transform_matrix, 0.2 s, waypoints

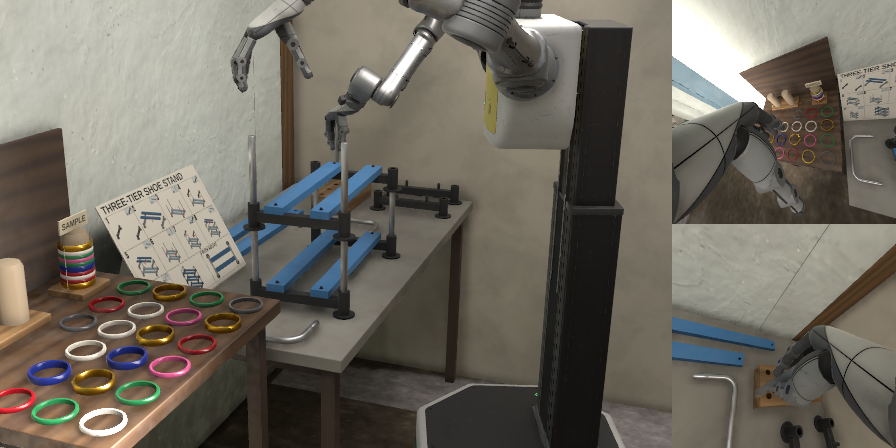R 518 -544 235, -1 0 -100, 70 -72 0, 7, tips 16 37 134, 26 60 135, 6 60 135, -11 46 61. L 572 433 582, -14 -4 -99, -94 -31 14, 104, tips 9 10 133, 25 -112 135, 6 -113 135, -11 -113 131. Base. Camera 356 2009 809, 6 -95 -31, -100 -7 0
right matrix: 0.717 0.698 -0.007 0.518 0.698 -0.717 -0.005 -0.544 -0.008 -0.001 -1.000 0.235; gripper: 0.007; thumb: 0.016 0.037 0.134; index: 0.026 0.060 0.135; middle: 0.006 0.060 0.135; ring: -0.011 0.046 0.061
left matrix: 0.309 -0.941 -0.138 0.572 -0.951 -0.306 -0.044 0.433 0.000 0.144 -0.990 0.582; gripper: 0.104; thumb: 0.009 0.010 0.133; index: 0.025 -0.112 0.135; middle: 0.006 -0.113 0.135; ring: -0.011 -0.113 0.131
base: 0.000 0.000 0.000

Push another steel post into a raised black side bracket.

right matrix: 0.591 0.806 -0.008 0.525 0.806 -0.591 -0.005 -0.511 -0.009 -0.003 -1.000 0.249; gripper: 0.000; thumb: 0.017 0.052 0.129; index: 0.024 0.054 0.132; middle: 0.006 0.053 0.132
left matrix: 0.309 -0.942 -0.135 0.572 -0.951 -0.305 -0.046 0.433 0.002 0.142 -0.990 0.582
